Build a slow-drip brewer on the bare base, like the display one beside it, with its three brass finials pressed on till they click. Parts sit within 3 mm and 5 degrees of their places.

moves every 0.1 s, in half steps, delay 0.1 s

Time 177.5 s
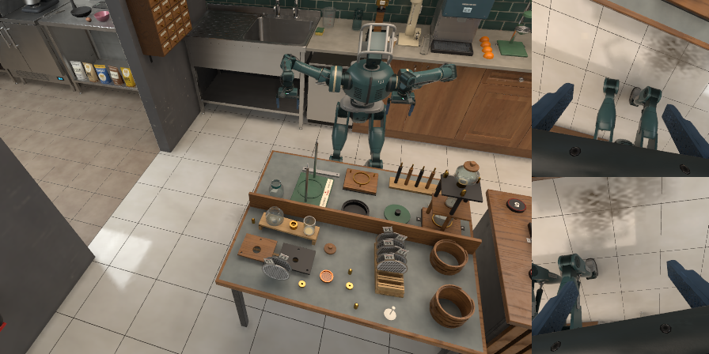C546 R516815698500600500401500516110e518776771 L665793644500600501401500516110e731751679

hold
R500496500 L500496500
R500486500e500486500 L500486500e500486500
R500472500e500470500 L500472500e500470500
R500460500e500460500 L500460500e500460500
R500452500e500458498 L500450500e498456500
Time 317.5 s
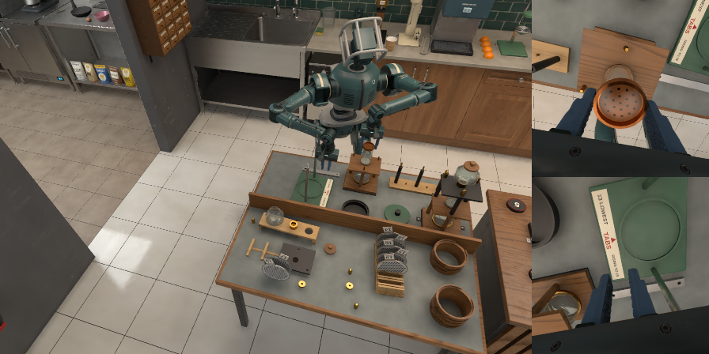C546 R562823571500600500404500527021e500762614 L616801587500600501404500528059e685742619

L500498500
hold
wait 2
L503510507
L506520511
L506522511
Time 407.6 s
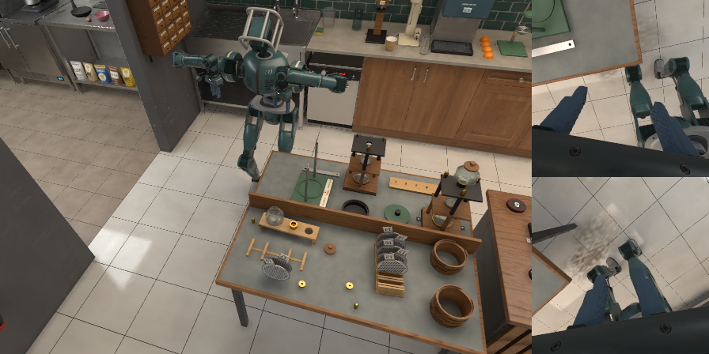C546 R411778680500600500428500570033e354743725 L505781646500600500425500566079e579743647

B511486519
B512483522
B514482524
B515480527
B516479529
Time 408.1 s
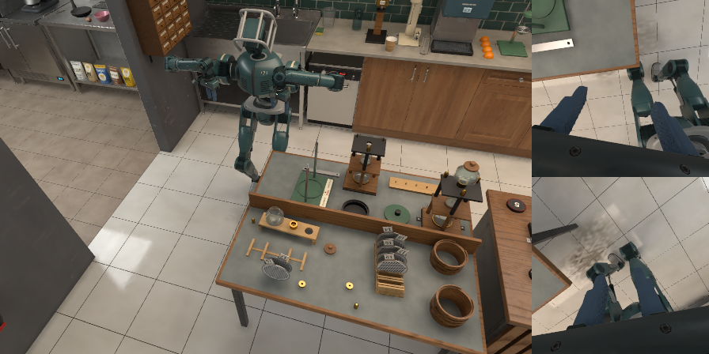C546 R406778672500600500423500564033e345743712 L502781645500600500420500560079e576743651

B517477531
B519476533
B520474536
B521472538
B522471540
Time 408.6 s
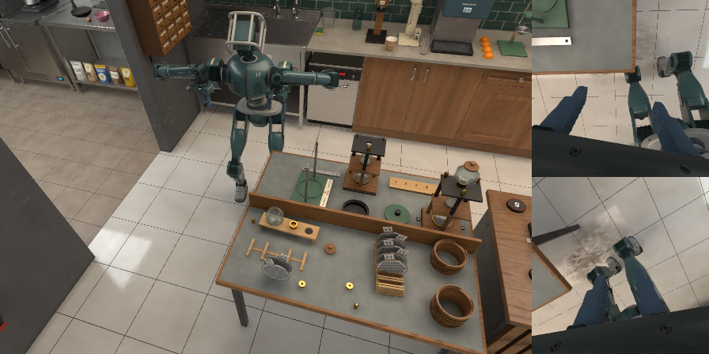C546 R399778657500600500416500554033e334743690 L498781642500600500414500550079e570743657

B523470541
B524469543
B526468545
B527467546
B527465547
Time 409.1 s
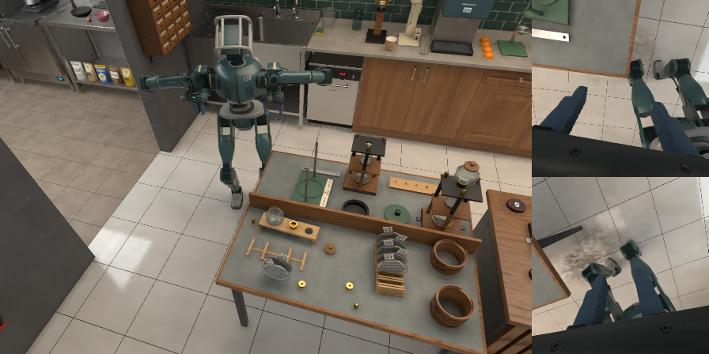C546 R393778638500600500408500540033e324743659 L493781639500600500407500536079e562743665

B527464549
B528464550
B529464551
B530463551
B530462552
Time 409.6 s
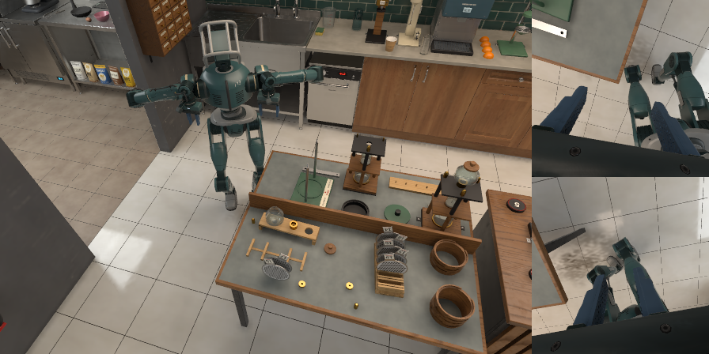C546 R390778613500600500402500522033e318743622 L488781633500600500402500518079e551743672

B530462553
B531461554
B531461554
B531461554
B531461554
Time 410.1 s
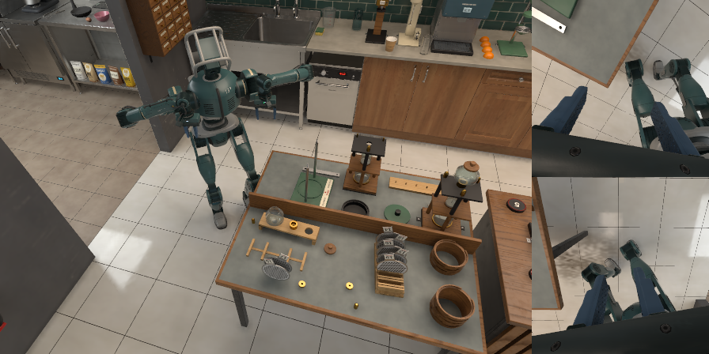C546 R392778584500600500400500500033e321743573 L483781625500600500400500496079e535743678

B531461554
B531461554
B531461554
B531462553
B530462553
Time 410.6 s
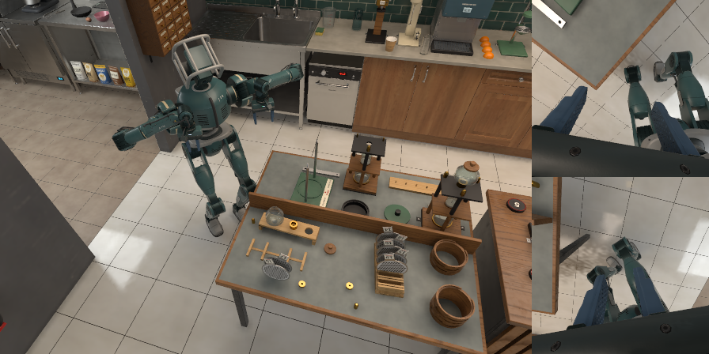C546 R399778561500600500402500481033e330743540 L481781619500600500403500477079e523743679

B530463552
B529463551
B528464550
B528465549
B527466548
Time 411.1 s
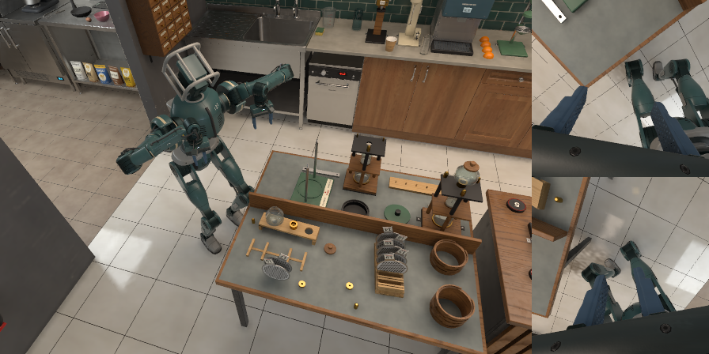C546 R411778538500600500407500462033e347743504 L480781611500600500409500458079e510743679

B526466546
B525467545
B525468543
B524470542
B523471540
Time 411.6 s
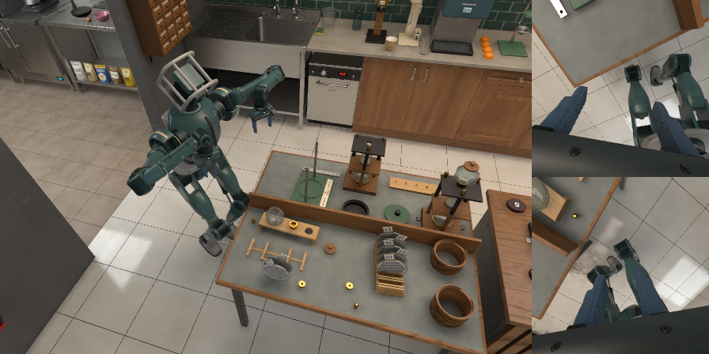C546 R425778521500600500415500447033e368743476 L480781604500600500418500443079e498743676

B521473538
B520474536
B519475534
B518477531
B516478529
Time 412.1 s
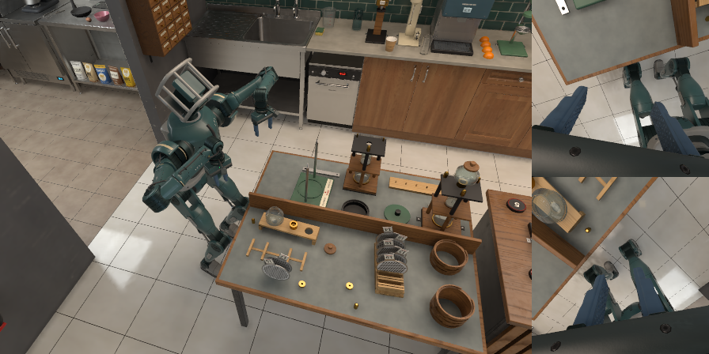C546 R439778508500600500424500435033e389743456 L482781598500600500427500432079e489743672

B515480527
B514482525
B512484523
B511485520
B509487517
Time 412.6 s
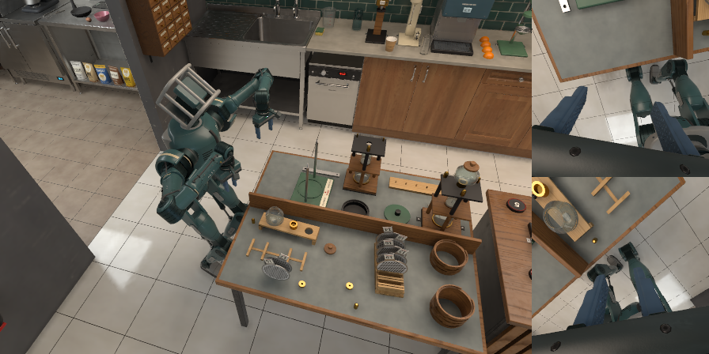C546 R450778500500600500431500427033e407743442 L483781594500600500434500425079e482743668

B508489514
B507491512
B505493510
B503495507
B502497504
